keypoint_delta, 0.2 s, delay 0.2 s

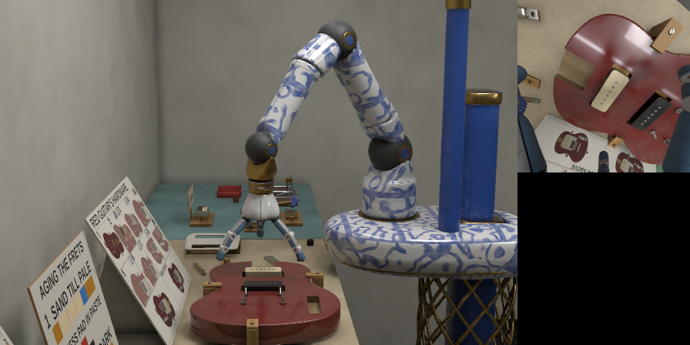R 0 502 1640, -2 100 4, 0 4 -100, 142, tips 0 -107 129, 92 53 132, -90 52 133. Base. Camera 600, 0 19 98, 100 1 0

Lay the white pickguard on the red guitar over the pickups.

R463509592502502496501498496t500501501i500501499m498502498 B500500500
